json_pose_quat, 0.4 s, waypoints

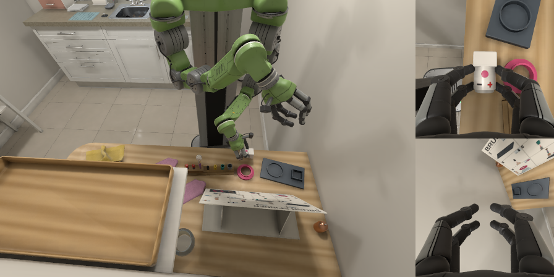R 510 223 1266, 31 66 -68, -43 -54 -72, 20, tips 18 -18 146, 18 18 147, -18 18 146, -18 -18 146. L 377 130 853, 7 45 -89, 99 -10 3, 34, tips 18 25 146, 18 -25 146, -18 -24 146, -18 24 146. Base. Camera 895 -57 1706, -59 -1 -81, 3 100 -3
{"right": {"position": [0.510, 0.223, 1.266], "rotation": [0.394, -0.877, 0.271, -0.054], "gripper": 0.020, "thumb": [0.018, -0.018, 0.146], "index": [0.018, 0.018, 0.147], "middle": [-0.018, 0.018, 0.146], "ring": [-0.018, -0.018, 0.146]}, "left": {"position": [0.377, 0.130, 0.853], "rotation": [0.146, -0.717, -0.656, -0.185], "gripper": 0.034, "thumb": [0.018, 0.025, 0.146], "index": [0.018, -0.025, 0.146], "middle": [-0.018, -0.024, 0.146], "ring": [-0.018, 0.024, 0.146]}, "base": [0.000, 0.000, 0.000]}

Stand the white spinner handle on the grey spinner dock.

{"right": {"thumb": [0.018, -0.017, 0.146]}, "left": {"position": [0.380, 0.128, 0.871], "rotation": [0.060, -0.550, -0.794, -0.253], "gripper": 0.019, "thumb": [0.018, 0.008, 0.140], "index": [0.018, -0.001, 0.137], "middle": [-0.018, -0.003, 0.139], "ring": [-0.018, 0.003, 0.138]}}
